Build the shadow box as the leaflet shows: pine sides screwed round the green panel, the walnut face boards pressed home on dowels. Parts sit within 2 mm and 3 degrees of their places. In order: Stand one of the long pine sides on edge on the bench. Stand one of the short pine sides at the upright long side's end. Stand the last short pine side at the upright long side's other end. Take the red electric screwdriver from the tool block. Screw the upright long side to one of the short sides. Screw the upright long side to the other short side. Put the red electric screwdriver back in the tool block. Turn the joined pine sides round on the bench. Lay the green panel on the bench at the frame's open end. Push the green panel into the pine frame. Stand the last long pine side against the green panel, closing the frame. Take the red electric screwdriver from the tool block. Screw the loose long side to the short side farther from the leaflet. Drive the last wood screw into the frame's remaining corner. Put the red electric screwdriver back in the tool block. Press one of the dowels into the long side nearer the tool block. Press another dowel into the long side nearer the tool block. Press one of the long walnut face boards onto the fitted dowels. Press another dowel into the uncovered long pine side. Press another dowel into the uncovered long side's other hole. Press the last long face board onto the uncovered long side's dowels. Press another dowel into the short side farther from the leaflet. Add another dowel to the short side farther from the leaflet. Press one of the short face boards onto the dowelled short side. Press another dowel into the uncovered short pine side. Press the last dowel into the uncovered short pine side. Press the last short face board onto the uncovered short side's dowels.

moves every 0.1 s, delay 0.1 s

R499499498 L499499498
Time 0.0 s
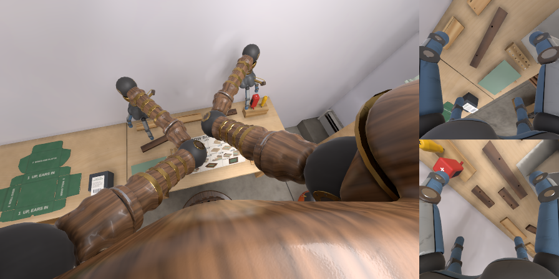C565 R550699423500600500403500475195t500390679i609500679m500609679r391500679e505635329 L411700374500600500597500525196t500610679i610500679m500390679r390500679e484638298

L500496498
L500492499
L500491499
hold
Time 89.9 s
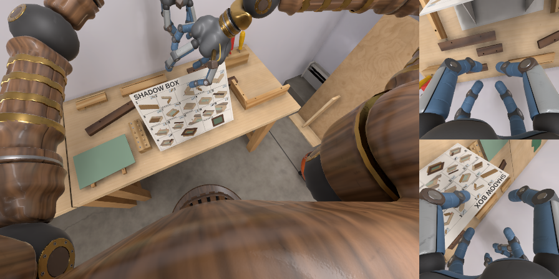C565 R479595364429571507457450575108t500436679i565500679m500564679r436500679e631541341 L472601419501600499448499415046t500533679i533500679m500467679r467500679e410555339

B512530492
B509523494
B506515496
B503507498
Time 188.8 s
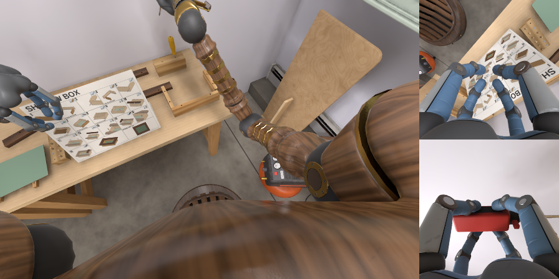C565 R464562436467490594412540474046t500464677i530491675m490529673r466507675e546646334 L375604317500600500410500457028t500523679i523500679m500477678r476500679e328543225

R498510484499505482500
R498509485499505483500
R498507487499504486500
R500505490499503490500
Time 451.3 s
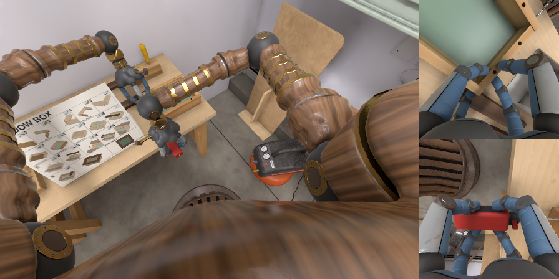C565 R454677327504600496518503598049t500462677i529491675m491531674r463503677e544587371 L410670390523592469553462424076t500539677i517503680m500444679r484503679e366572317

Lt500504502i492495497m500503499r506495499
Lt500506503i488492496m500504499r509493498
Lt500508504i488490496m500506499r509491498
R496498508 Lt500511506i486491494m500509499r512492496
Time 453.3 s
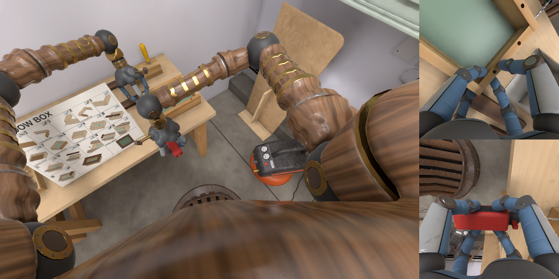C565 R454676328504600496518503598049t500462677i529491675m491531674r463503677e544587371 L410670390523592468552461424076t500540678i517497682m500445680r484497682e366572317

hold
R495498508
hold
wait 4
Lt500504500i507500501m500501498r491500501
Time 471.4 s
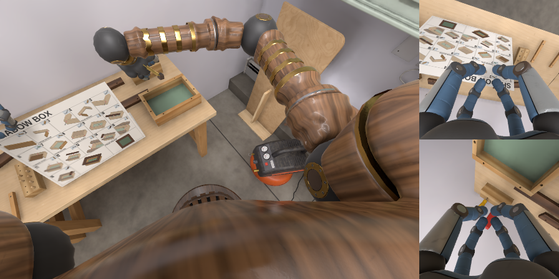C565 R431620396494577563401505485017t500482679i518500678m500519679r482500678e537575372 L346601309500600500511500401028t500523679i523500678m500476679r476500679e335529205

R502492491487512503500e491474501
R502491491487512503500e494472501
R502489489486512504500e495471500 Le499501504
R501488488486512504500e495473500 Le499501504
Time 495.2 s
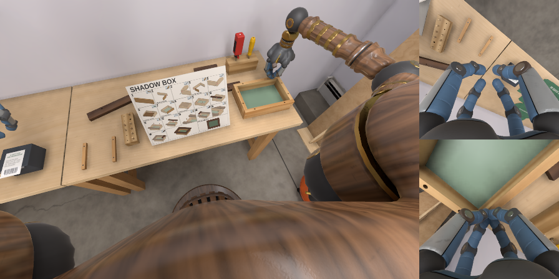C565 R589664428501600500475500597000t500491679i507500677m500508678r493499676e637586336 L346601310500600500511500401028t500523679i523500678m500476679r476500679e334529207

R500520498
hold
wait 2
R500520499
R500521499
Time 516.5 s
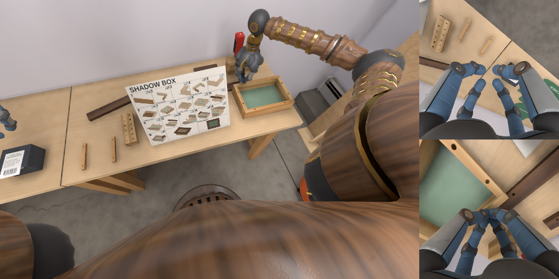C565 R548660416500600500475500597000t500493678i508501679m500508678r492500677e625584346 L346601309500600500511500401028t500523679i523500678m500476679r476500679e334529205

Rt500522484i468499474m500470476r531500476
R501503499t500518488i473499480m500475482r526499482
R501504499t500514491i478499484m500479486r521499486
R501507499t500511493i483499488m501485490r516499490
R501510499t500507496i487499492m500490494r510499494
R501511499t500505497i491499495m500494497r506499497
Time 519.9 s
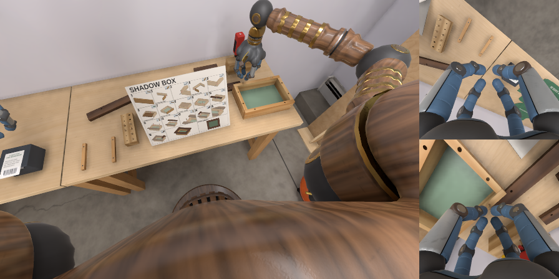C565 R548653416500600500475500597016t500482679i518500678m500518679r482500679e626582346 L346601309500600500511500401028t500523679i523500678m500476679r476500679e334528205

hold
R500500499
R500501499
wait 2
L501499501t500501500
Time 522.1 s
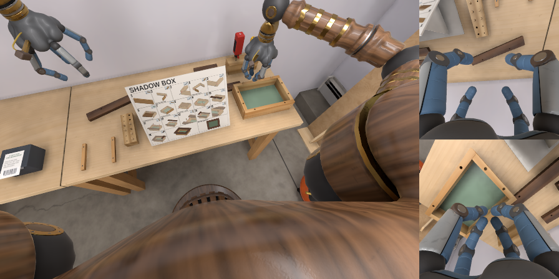C565 R554640400500600500475500597016t500482679i518500678m500518679r482500679e637575337 L378606380506599508435510424095t500557679i557500679m500443679r443500679e337541276

R504491488 L536508535502514500500e520507542
R505491489 L538508533502514500500e522507541
R505490489 L540509531502514501500
R504490489 L540510530502513501500
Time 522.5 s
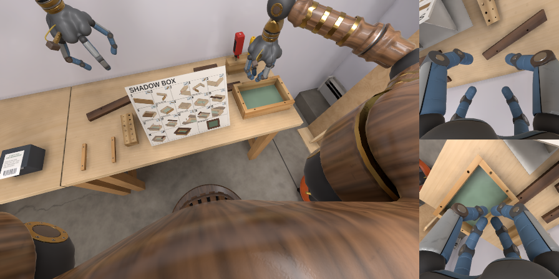C565 R556636396500600500475500597016t500482679i518500678m500518679r482500679e640573333 L395610396508599508420511441095t500557679i557500679m500443679r443500679e347544294

R504490489 L541511528502513500500e527510538
R504490489 L542511526501513500500
R504490489 L544511524501513501500
R504490489e504493496 L545512522501513501500e532511533
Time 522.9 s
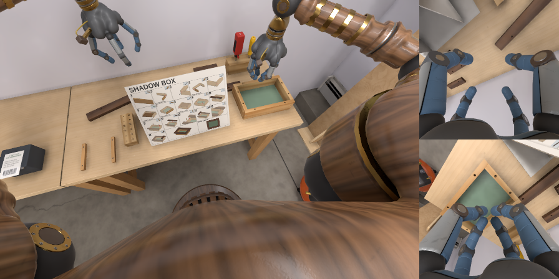C565 R558632391500600500475500597016t500482679i518500678m500518679r482500679e642572330 L414616408509599507410511458095t500557679i557500679m500443679r443500679e359548310

R504490489 L545512519501514501500e533508531
R503490488 L545512517501514501500e534509529
R503490488 L546513516501513501500e536510528
R504490489 L547514514501513501500e537510526
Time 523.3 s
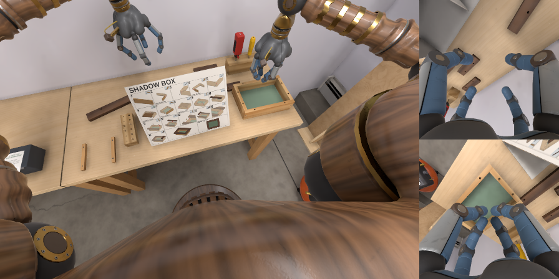C565 R559628387500600500475500597016t500482679i518500678m500518679r482500679e644569328 L432621415508599506403510476095t500557679i557500679m500443679r443500679e370550319

R503490489 L547514512501513501500e539511526
R503490489 L547514509501513501500e539512524
R503490489 L548515507501513501500e539511521
R503491488 L548516505500513502500e543511520
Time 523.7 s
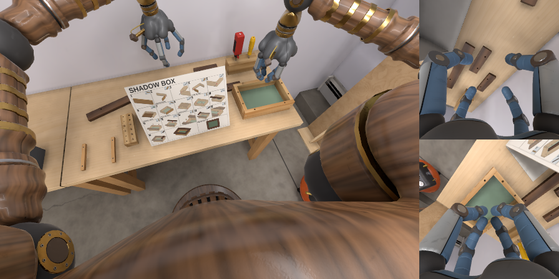C565 R561624383500600500475500597016t500482679i518500678m500518679r482500679e646568325 L453628421508600504400508496095t500557679i557500679m500443679r443500679e386555330

R504490489 L548515503500513502500e544509518
R504490489 L549515501501513502500e543510516
R503489489e505489495 L549515499501513502500e542511515
R503490489e504483494 L548516497500513501500e544511513
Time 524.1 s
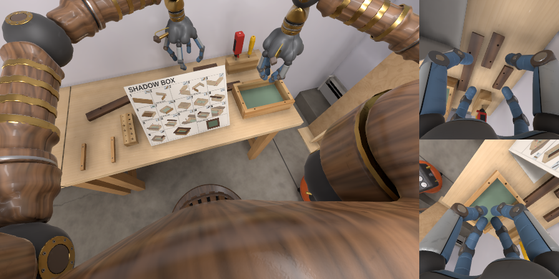C565 R563620378500600500475500597016t500482679i518500678m500518679r482500679e649564321 L477636422505600502402504519095t500557679i557500679m500443679r443500679e408559339

R503491488e505483493 L548518495500513501500e544511510
R503490488e505484492 L548516494500513502500
R504490489e504490493 L547519491500512502500
R504490489e503494494 L545522491500512502500
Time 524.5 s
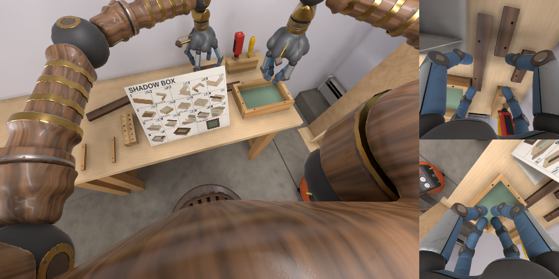C565 R564616374500600500475500597016t500482679i518500678m500518679r482500679e651558318 L496643421502600500407502536095t500557679i557500679m500443679r443500679e423562342

R503490489e503495494 L537530492501511502500
R503490489 L528536493501508501500
R502492491 L515536495501504500500
R501493493 L505530497
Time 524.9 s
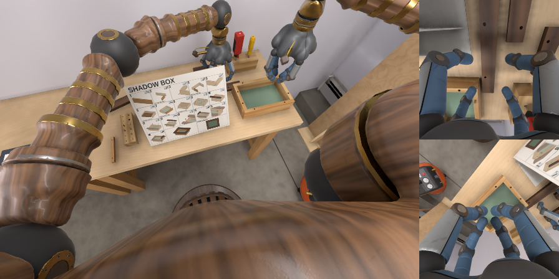C565 R566612369500600500475500597016t500482679i518500678m500518679r482500679e652554313 L511659417500600499413500549095t500557679i557500679m500443679r443500679e440572342

R500496495 L500517499501500500500
hold
hold
hold
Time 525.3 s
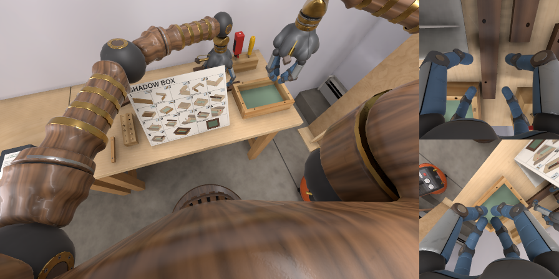C565 R566611368500600500475500597016t500482679i518500678m500518679r482500679e653554313 L512664418500600500413500549095t500557679i557500679m500443679r443500679e442574342

hold
hold
R499498499 L498499498
R498497498 L497498498
R498498498 L497498498
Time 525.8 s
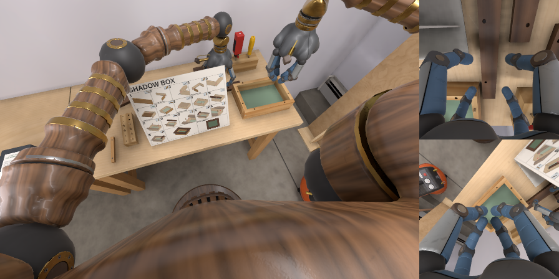C565 R566611368500600500475500597016t500482679i518500678m500518679r482500679e653554313 L512663417500600500413500549095t500557679i557500679m500443679r443500679e441574342

hold
R499499499
hold
L499501499
L499508499
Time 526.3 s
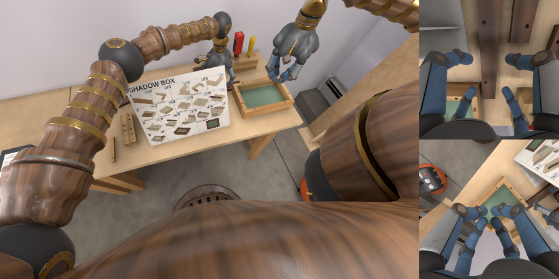C565 R566611368500600500475500597016t500482679i518500678m500518679r482500679e653554313 L511663417500600500413500549095t500557679i557500679m500443679r443500679e440574342

L499516498
L499522498e512512498
L500524498e514511498
L500522498
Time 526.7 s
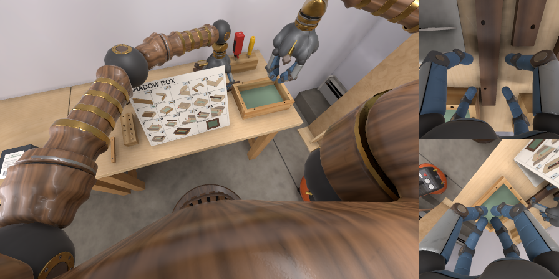C565 R566611368500600500475500597016t500482679i518500678m500518679r482500679e653554313 L511672417500600500413500549095t500557679i557500679m500443679r443500679e442578341

L499520498
L499516499
L499511499
L499505498
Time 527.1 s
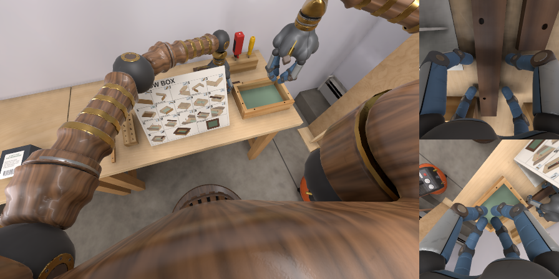C565 R566611368500600500475500597016t500482679i518500678m500518679r482500679e653554313 L511680418500600500413500549095t500557679i557500679m500443679r443500679e445583340

hold
hold
Lt500497500i498500500m500503500r503500500
Lt500495500i496500500m500505500r505500500
Lt500495500r505500500
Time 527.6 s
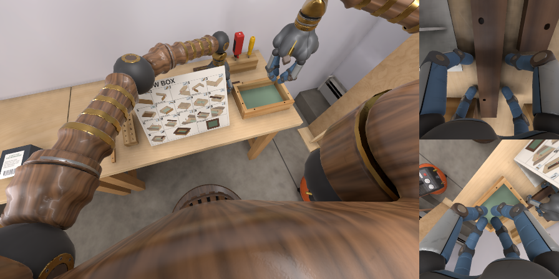C565 R566611369500600500475500597016t500482679i518500678m500518679r482500679e653554313 L511681418500600500413500549093t500556679i556500679m500444679r444500679e445584340

Lt500495500i496500500m500505500r505500500
Lt500495500i496500500m500505500r505500500
Lt500495500i496500500m500505500r505500500
Lt500495500i496500500m500505500r505500500
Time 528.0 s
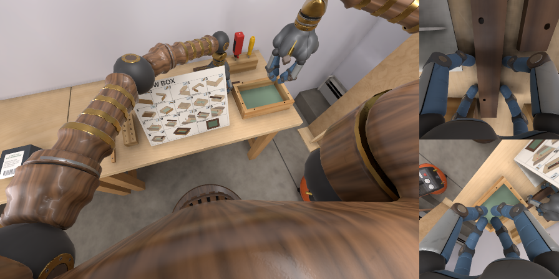C565 R566611369500600500475500597016t500482679i518500678m500518679r482500679e653554313 L511681418500600500413500549079t500548679i551500679m500450679r451500679e445584340

Lt500495500i496500500m500505500r505500500
Lt500495500i496500500m500505500r505500500
Lt500500499i496500500m500501500r505500500
Lt500501499i501500500m500499500r505500500
Lt500494498i494500498m500507498r506500498
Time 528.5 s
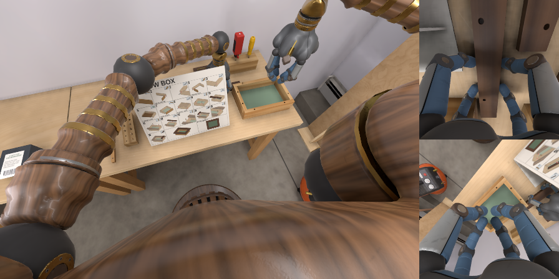C565 R566611369500600500475500597016t500482679i518500678m500518679r482500679e653554313 L511681418500600500413500549074t500546679i548500679m500452679r456500679e445584340

Lt500488497i486500496m500515496r513500495
Lt500485495i480500493m499521493r519500492
Li482502494r517498494
Lm497517494r515496495
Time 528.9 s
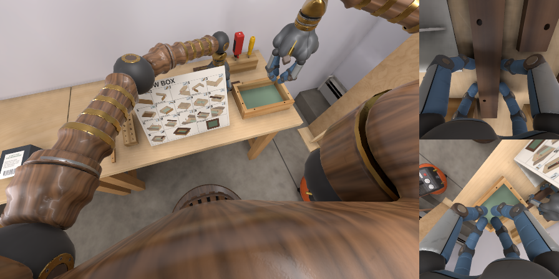C565 R566611368500600500475500597016t500482679i518500678m500518679r482500679e653554313 L511681418500600500413500549065t500541678i544497678m502457678r461503677e445584340

Li484506494m496516494r514494495
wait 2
R498497497501499503500t500494500i506500500m500506500r494500500 L500486499i484507495r514493495
R496495496501497506500t500488500i511500500m500512500r488500500 L499471499
R494493495501496509500t500484500i516500500m500516500r484500500 L498457500501500499500i484508494m495516494r514492495
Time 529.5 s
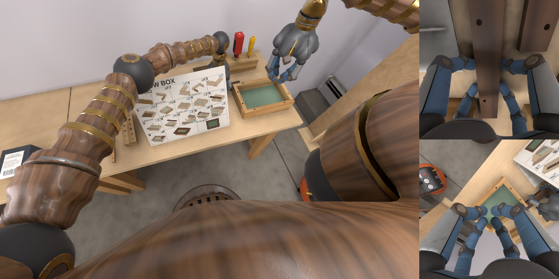C565 R565610368497600501474499597022t500479679i521500678m500521679r479500678e654556311 L511678417500600500413500549065t500541678i544497678m503457678r461503677e443581340

R493492494502496511500t500483500i518500500m500518500r482500500 L497449502502499499500e489473504
R492491494502496512500t500483500i518500500m500518500r482500500 L495447506504498498500i483509494m494516495r513492495e487471504
R493491494501495512500t500483500i518500500m500519500r482500500 L494447509506497497500e481473501
R492492495501495512500t500483500i518500500m500519500r482500500 L492449511507496496500e479477500
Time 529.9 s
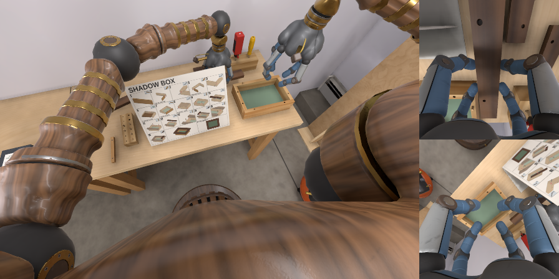C565 R562607366480598502469492595066t500456679i542500678m500542679r458500678e657565304 L510657420502600506412499547065t500541678i544497678m503457678r461502677e433568342

R492492495502496512500t500488500i514500500m500514500r486500500 L491450512508496495500t500488496i483510494m493516494r513491495e478477499
R493492494502496512500i508500500 L491450512509496494500
R493491494502495512500 L491449512509496494500e480477498
R493492494501495512500 L491451511509496493500i483511494m492516494r513490495e478479496
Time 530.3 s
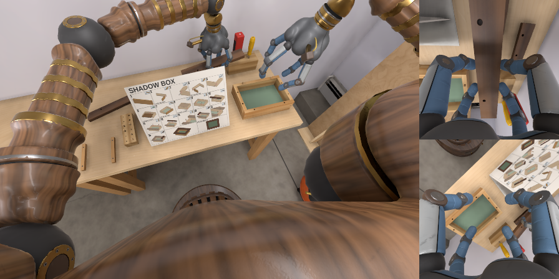C565 R559604365463593503464483592096t500442679i558500678m500558679r442500678e659576298 L507635426509598519409500541065t500541678i544498678m503457678r461502677e422558342

R493492495501496512500 L492449511510496492500e477479495
R492492495502496512500 L492450509510496491500e474484493
R492492494502495511500 L492449507511496490500i484512494m491516494r513489495e472486492
R492492494501495511500 L492449504511497488500e470488491
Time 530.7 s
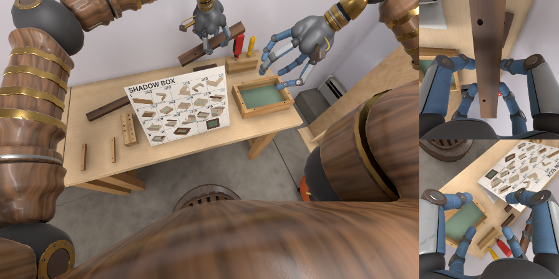C565 R555600363446584502462474589097t500442679i558500678m500559679r441500678e658586294 L504613432519592535407506536065t500541678i544498678m503457678r461502677e409549338

R492492495501495512500 L494450500511497487500e470491490
R493493495502496512500 L495450497511498486500e468495488
R493493495502496512500 L496452493510499485500m490516494e469499488
R492492494501495512500 L496455488509500484500e467502486
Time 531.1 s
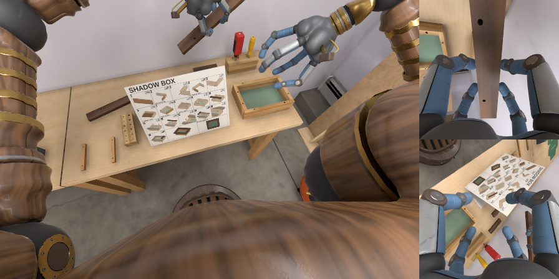C565 R552596361432573500461465585097t500442679i558500678m500559679r441500678e656598290 L502590433535579550408519534065t500541678i544498678m503457678r461502677e394545333

R492492495501495512500 L498458484509501484500
R492493495502496511500 L498461479508502484500
R492493495502496511500 L499464474507503484500m489516494
R492492495501495512500 L500468468507504483500e469522483
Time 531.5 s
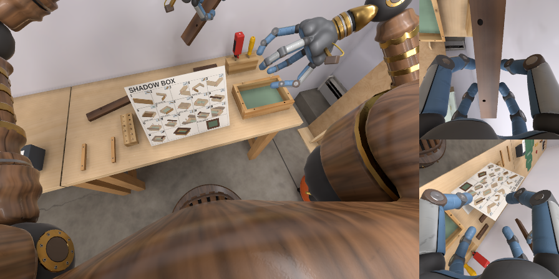C565 R548593360422562497462457582097t500442679i558500678m500559679r441500678e653606289 L502574427550564558414534538065t500541678i544498678m503457678r461502677e382548328

R492492495501495512500 L500472464506505483500e470526482
R492493494502495512500e492513502 L500476459505506484500e473531482
R492493494502495512500e487522500 L501481454504508484500t501487495m488516494e475536481
R492493495501496512500 L501486451504509484500e477539480
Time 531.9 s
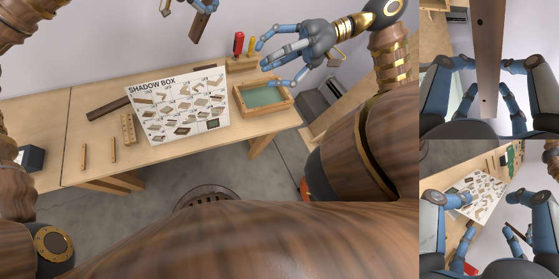C565 R545589357411545491465447577097t500442679i558500678m500559679r441500678e647617288 L503559410570542558429551548065t500541678i544498678m503457678r461502677e366561317

R492493496501496512500 L501491450503509485500e481540480
R492493495502495512500 L500499449502509487500e484542479
R491492495502495512500 L500503448501509489500e484541477
R491493495501495511500 L500509448501510490500e487540476
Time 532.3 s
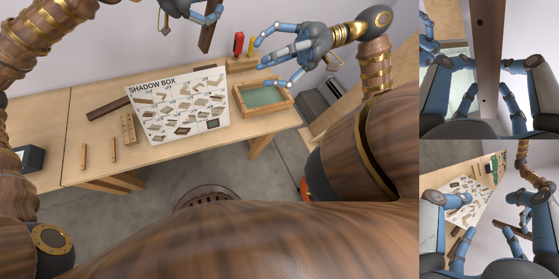C565 R542586356406530486470440574097t500442679i558500678m500559679r441500678e641626288 L504556391582525552445561557065t500541678i544498678m502457678r460502677e359575310

R491493495501496511500 L500514449501510490500e489540474
R490492494502496512500 L499517451500510491500e489538472
R488493494502495512500 L499520451500510492500e491535471
R482493492501495511500 L499522452500509493500
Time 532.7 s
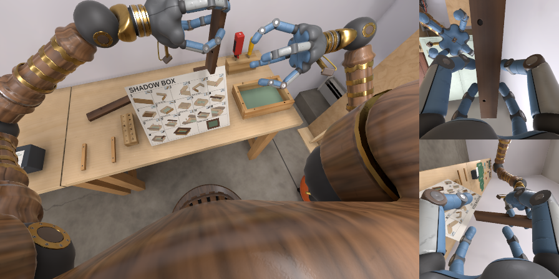C565 R537582354403511480477433570097t500442679i558500678m500559679r441500678e632637290 L504561366592510539465568565065t500541678i544498678m502457678r460502677e352596295

R476494491501496510500 L499522454500509494500
R475496491501498506500 L500519460500508495500
R478498493e491506504 L500516469499507496500
R488499495500500501500e498501503 L501509482
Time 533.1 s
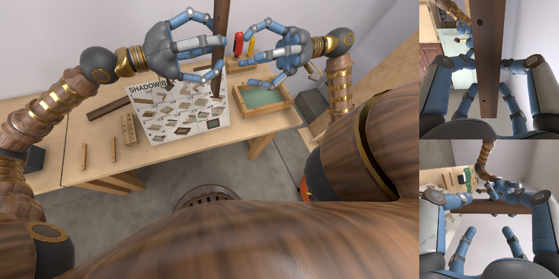C565 R528580351403501475482429568097t500442679i558500678m500559679r441500678e625643292 L504570347596501528479570568065t500541678i544498678m503457678r460502677e351610282

R496499498e500500502 L501503494
Re500500501 L502501499500501500500
L501500499
hold
